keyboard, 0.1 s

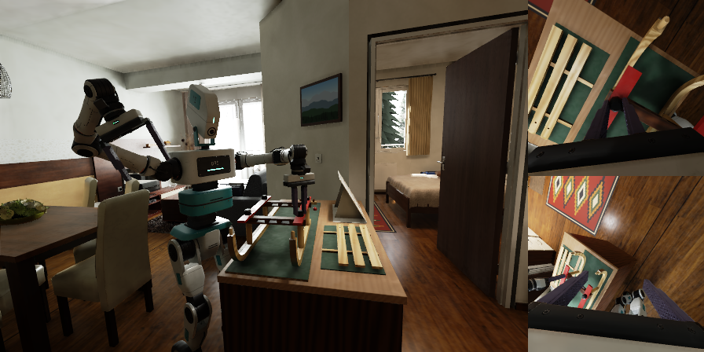R -370 59 754, 41 91 5, -90 42 -9, 128. L 141 305 1017, 0 100 0, -92 0 -39, 30. Base. Camera 504, -1 14 99, 100 5 0

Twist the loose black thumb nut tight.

L> z11
